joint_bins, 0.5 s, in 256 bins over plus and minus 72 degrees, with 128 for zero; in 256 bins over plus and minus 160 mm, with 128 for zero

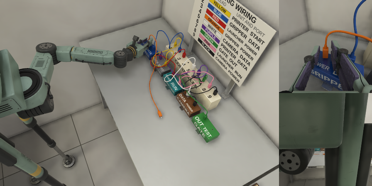R joints -82 75 100 112 6 -60 93, 842 292 70, 86 46 -21, 47 -88 0, 26. Torso joints 593. Base. Camera 394 -541 896, 25 52 -82, 90 -43 0

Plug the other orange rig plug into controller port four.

129 149 98 141 46 99 157 102 129 128 128 128
